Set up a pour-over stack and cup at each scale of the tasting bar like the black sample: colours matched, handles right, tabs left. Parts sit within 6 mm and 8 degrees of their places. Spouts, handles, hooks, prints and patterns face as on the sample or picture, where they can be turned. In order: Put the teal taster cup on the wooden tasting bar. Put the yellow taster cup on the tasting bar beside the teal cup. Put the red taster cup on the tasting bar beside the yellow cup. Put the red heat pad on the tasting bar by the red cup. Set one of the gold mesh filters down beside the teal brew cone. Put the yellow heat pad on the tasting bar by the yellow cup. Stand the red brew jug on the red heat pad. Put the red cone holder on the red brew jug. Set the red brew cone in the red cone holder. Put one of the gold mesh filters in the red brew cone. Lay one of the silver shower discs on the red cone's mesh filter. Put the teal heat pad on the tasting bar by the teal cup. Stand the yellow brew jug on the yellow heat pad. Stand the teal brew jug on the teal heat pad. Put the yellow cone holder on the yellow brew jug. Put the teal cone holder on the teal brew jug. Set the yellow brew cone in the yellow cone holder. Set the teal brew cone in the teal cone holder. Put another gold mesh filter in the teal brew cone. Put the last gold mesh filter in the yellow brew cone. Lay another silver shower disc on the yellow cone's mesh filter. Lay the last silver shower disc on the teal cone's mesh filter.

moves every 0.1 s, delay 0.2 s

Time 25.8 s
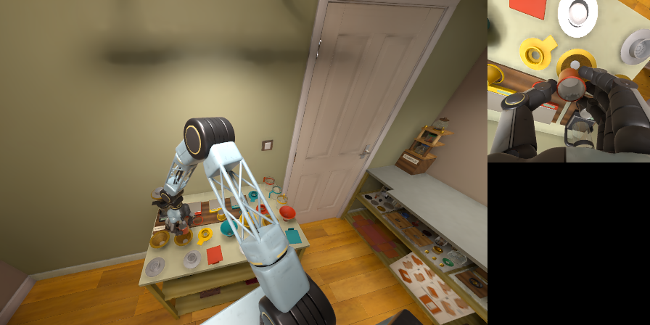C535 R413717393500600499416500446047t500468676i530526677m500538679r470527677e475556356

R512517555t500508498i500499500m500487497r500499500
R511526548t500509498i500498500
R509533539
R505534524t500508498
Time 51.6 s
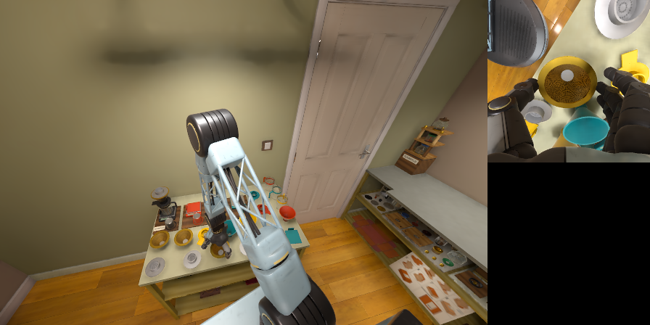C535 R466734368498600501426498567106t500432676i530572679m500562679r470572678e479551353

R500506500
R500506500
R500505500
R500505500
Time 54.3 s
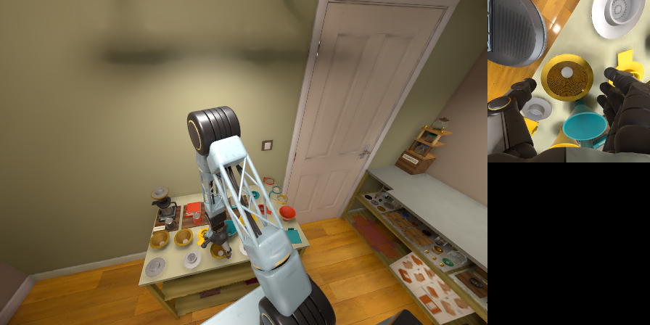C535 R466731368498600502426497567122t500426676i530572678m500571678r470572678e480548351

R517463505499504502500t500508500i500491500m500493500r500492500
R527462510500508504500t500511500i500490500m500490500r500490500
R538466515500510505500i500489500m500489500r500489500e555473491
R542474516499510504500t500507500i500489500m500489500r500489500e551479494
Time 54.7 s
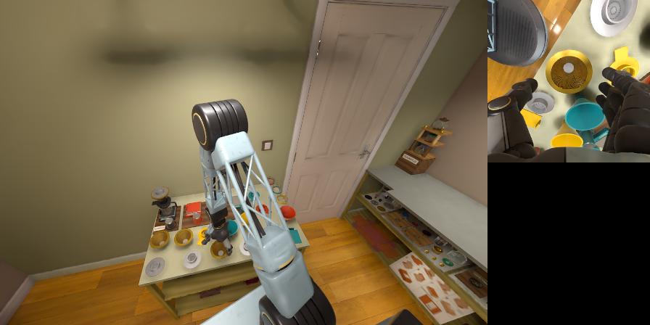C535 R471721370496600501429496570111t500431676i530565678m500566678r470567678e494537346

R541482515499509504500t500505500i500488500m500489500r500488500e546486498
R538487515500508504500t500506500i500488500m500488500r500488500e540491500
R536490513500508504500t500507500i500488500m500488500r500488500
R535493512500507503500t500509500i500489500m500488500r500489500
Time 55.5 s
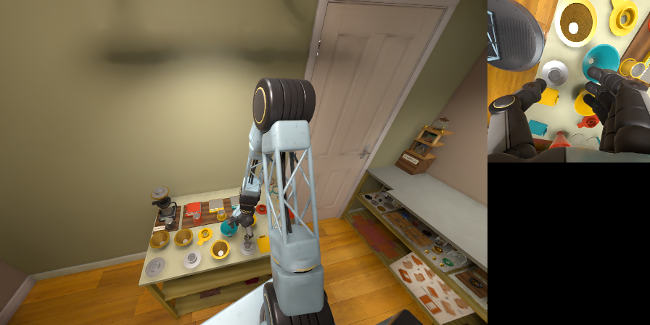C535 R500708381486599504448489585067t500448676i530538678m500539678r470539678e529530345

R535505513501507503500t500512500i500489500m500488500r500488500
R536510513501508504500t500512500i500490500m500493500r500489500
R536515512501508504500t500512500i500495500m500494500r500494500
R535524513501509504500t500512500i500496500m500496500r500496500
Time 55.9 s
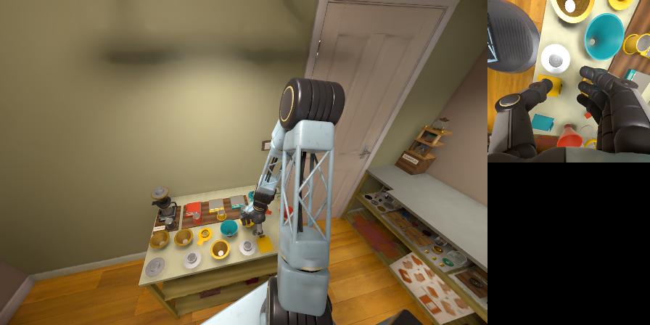C535 R515709386482598507457486589041t500461676i530525678m500525678r470525678e546532348

R532534512502510504500t500512500
R524543508502510504500t500502499i500498500m500497499r500497499
R518546505502509504500t500501500i500500501m500499500r500499500
R509541503502507503500t500502500i500500501
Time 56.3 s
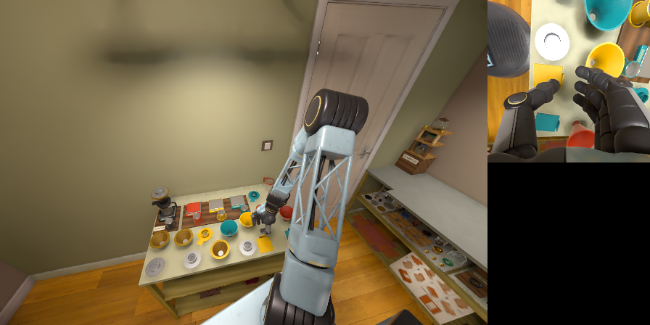C535 R528720391478597511470483594023t500474676i530520678m500520678r470520678e568545357

R503532501t500502500i500499500m500499500r500499500
R500518500t500507498i500496498m500496499r500497499
R500507500t500502500i500500499m500500499r500501500
Rt500501500i500500499m500500499r500501500
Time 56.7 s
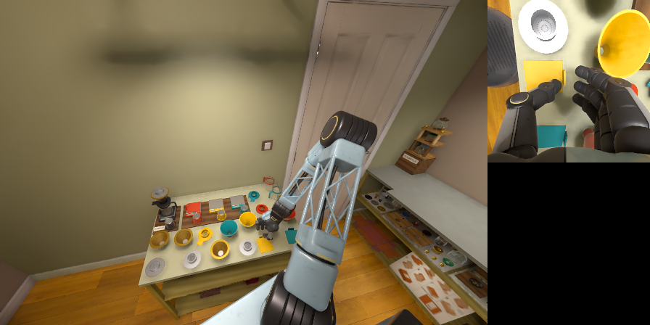C535 R531735392475596514479480596021t500475676i530519678m500519678r470519678e580560364

Rt500500501i500502501m500502501
hold
R499502499
R499509499500501500500t500501500
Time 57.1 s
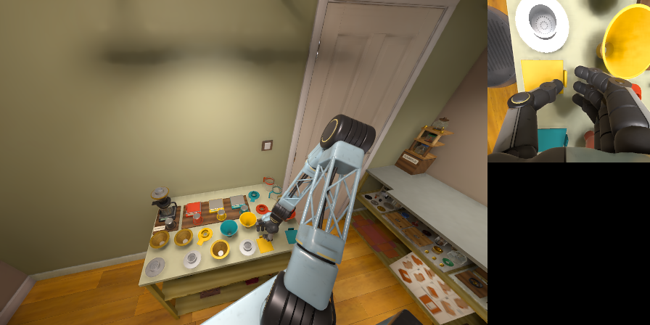C535 R531736393475596515479480596019t500477676i530519678m500519678r470519678e581560364

R499516499
R499518500
R500515500
R500508500
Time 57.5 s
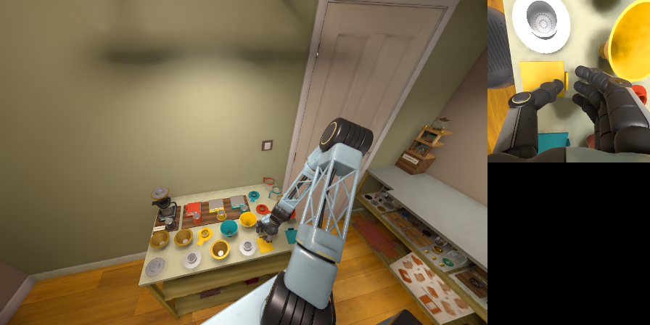C535 R531741392475596515479480596018t500478676i530520678m500520678r470519678e582565368

R500503500
R500500500
hold
hold
R500501500
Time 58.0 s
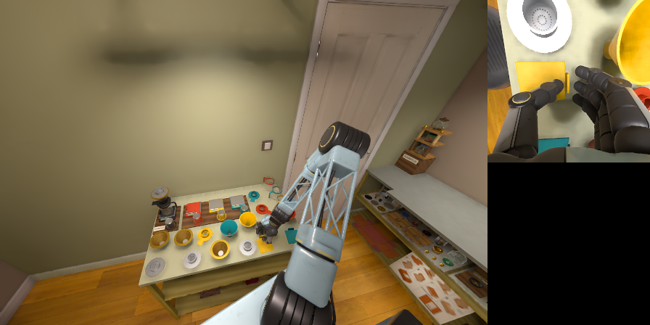C535 R531743392475596515479480596018t500478676i530520678m500520678r470519678e583567369

R500504500
R500506500
R500505500
R500499501
Rt500498501
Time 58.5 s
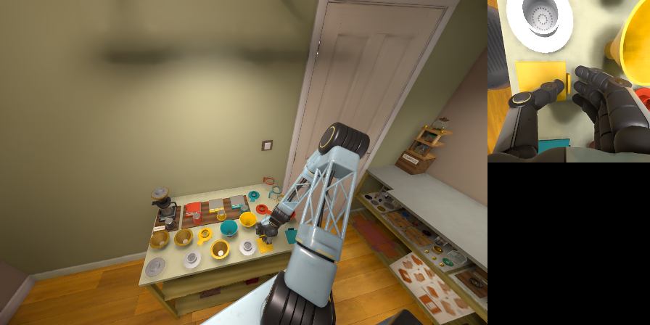C535 R531744392475596514479480596016t500480675i530520678m500520678r470519678e583568370

hold
hold
R500500500
hold
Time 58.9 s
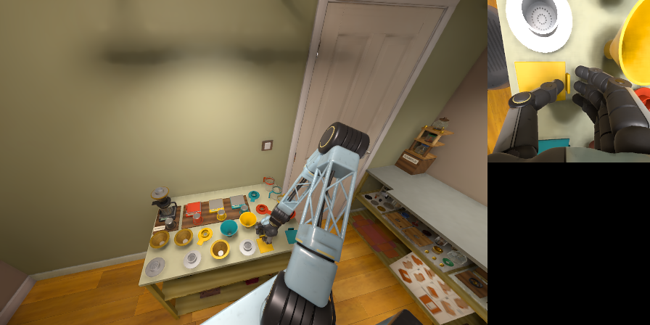C535 R531744393475596515479480596018t500479676i530520678m500520678r470519678e583568370

hold
R500501500
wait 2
R500501500m500483493
Rt500511499
Rt500524491m500483493
Rm500484492
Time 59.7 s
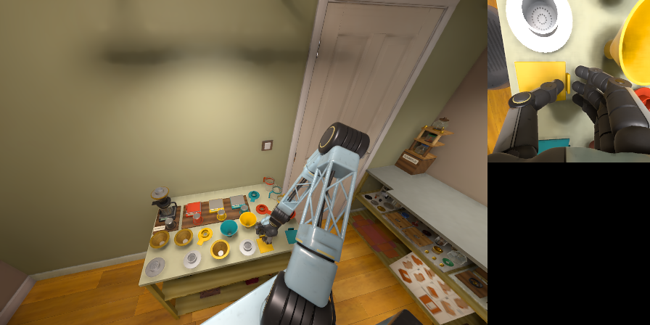C535 R531744393475596515479480596008t500480676i530520678m500511675r470519678e583568370

Rm500484492
Rt500516493
Rt500515493
hold
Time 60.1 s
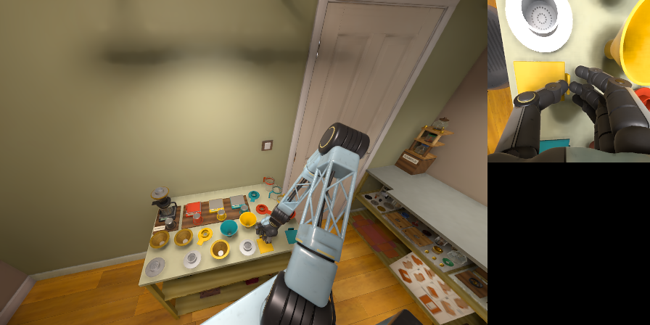C535 R531744392475596515479480596000t500487674i530520678m500510675r470519678e583568370

hold
R508495495
R515487490500499500500
R516472490500494500500
R507459495500488500500
R493453505500484500500
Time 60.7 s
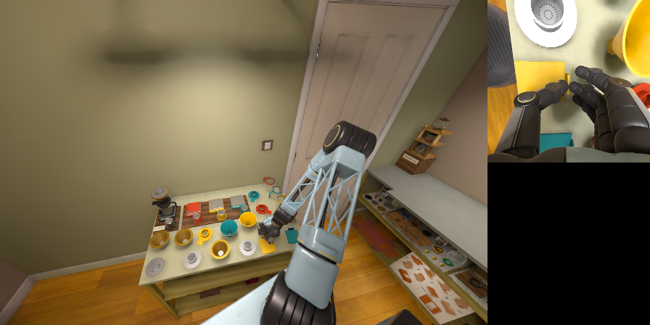C535 R535739390475596514477480595000t500487674i530520678m500510675r470519678e585563364

R480454513500483500500
R469460521499483500500
R461467526499483500500
R456476529499483500500
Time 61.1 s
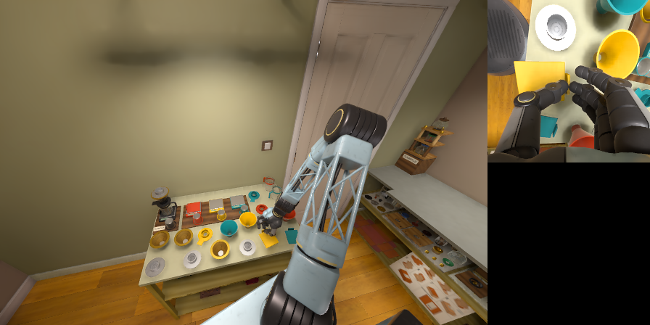C535 R529721394472596508456480587000t500487674i530520678m500510675r470519678e573546356

R455482530500483501500
R454488530500484501500
R453491531500484500500
R452494531500484500500
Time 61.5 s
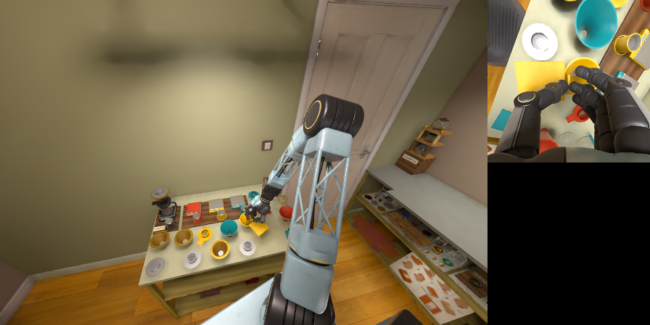C535 R512713405471596501436480575000t500487674i530520678m500510675r470519678e558543359

R452496531501483500500
R453497531501484501500
R453496531500484501500e471516520
R452496531500484500500e470518519
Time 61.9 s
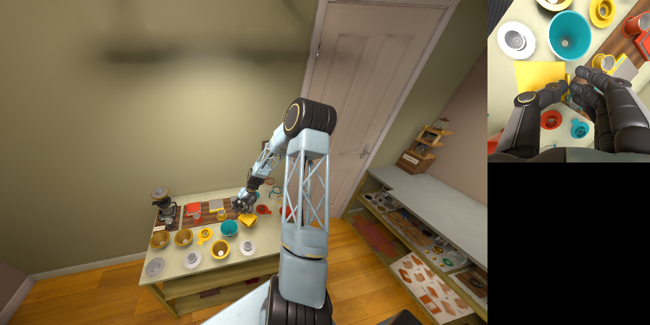C535 R492711418472596494421480558000t500487674i530520678m500510675r470519678e545548367

R452496531501484500500e471520519
R453497531501484500500
R453496531501484501500
R452497531500483501500
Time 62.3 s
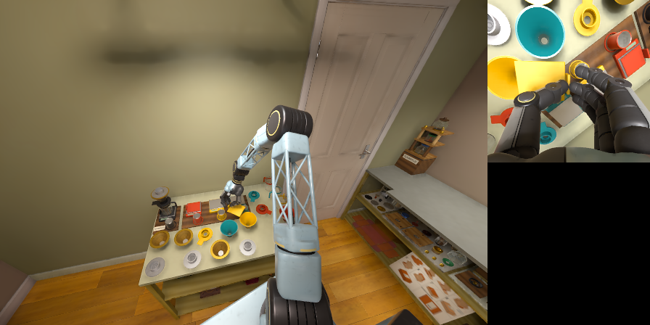C535 R473710430474596488410480538000t500487674i530520678m500510675r470519678e534556375

R452497531500483500500
R452499531501484500500
R453503530501484500500
R457515527501484501500
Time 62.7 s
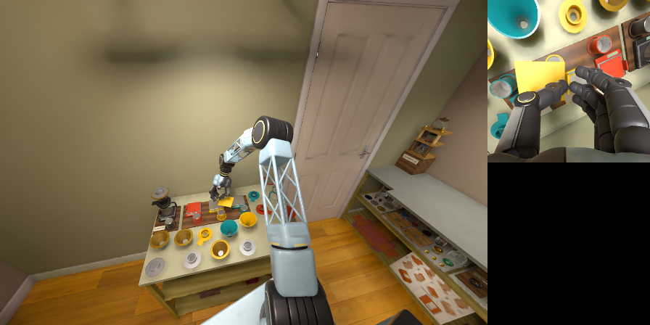C535 R454709443477596482403480516000t500487674i530520678m500510675r470519678e522569383

R462527524501484501500
R472540518501484500500
R482544512501486500500
R492540505501490500500
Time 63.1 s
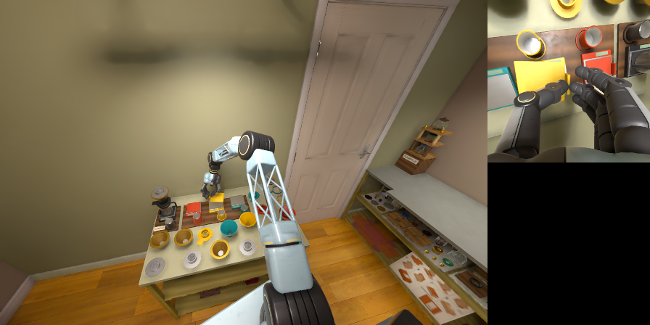C535 R438718452482596477402480493000t500487674i530520678m500510675r470519678e510588391

R497529502
R500515500
hold
hold
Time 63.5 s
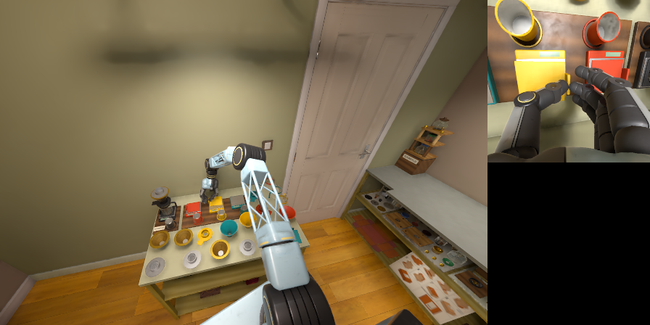C535 R436730454484596476403480484000t500487674i530520678m500510675r470519678e506599394

R500500500500500500500
R500500500
hold
R501500500500499500500
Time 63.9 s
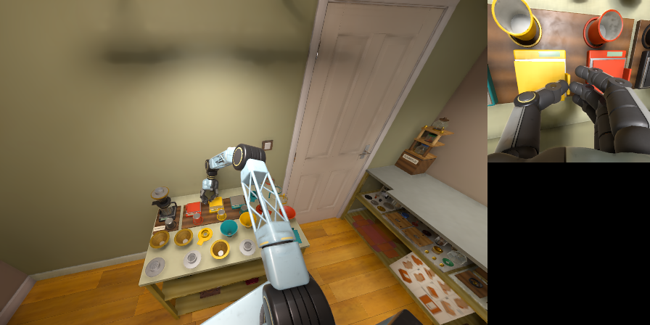C535 R436731454484596476403480484000t500487674i530520678m500510675r470519678e506600394

R501501499500497500500
R500503500500497500500
R500504500500498500500
R500505500
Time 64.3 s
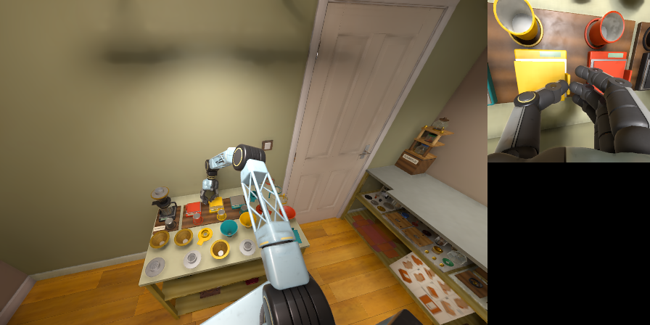C535 R436732454485596476404480481000t500487674i530520678m500510675r470519678e506601394

R500506500
R500506500
R500506500
R500506500
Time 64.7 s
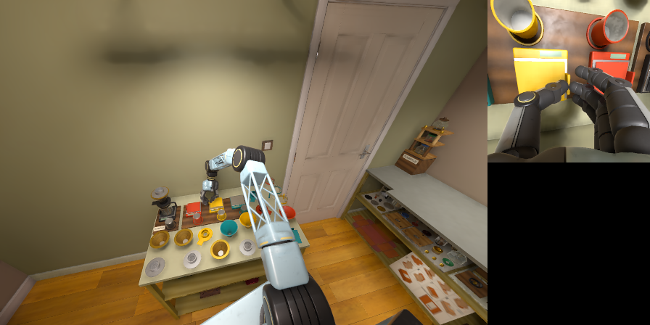C535 R436734454485596475404480481000t500487674i530520678m500510675r470519678e505603395

R500506500
R500506500
R500506500
R500500500
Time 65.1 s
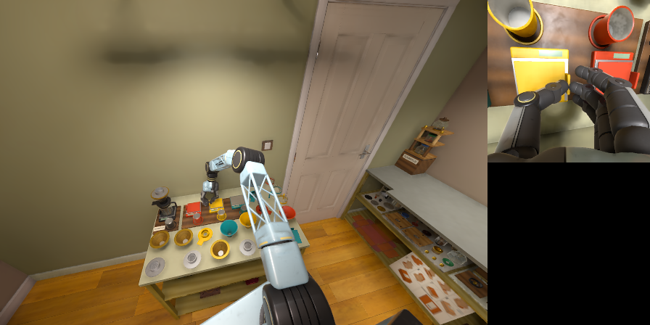C535 R436736454485596475404480481000t500488674i530520678m500510675r470519678e505604395

hold
hold
hold
hold
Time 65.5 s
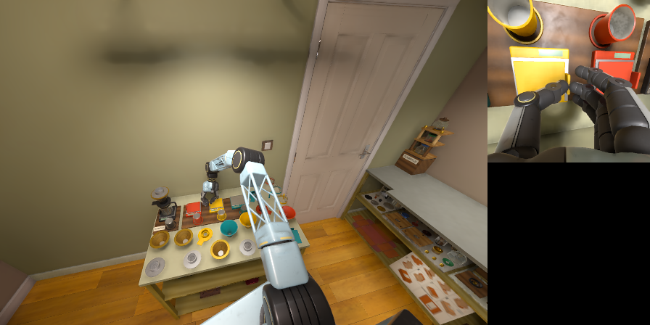C535 R436736454485596476404480481000t500488674i530520678m500510674r470519678e505604395

hold
R500500499t500510495m500488494
Rt500485499m500508499
Rt500488497
Rt500489496m500508498
Rt500490500m500509502
Rt500495503m500505504
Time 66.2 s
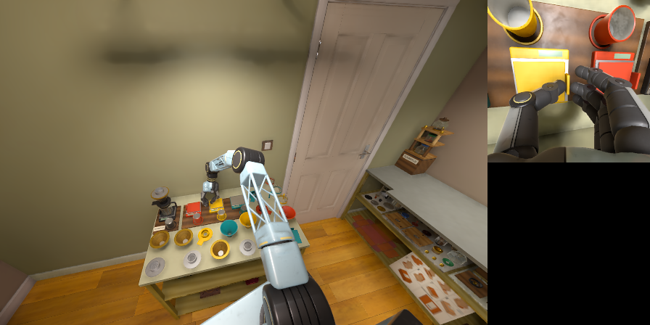C535 R436737454485596475404480481014t500478672i530520678m500516673r470519678e505604395

Rt500498504m500500503
Rt500500504m500499503
Rt500501505
Rt500501505
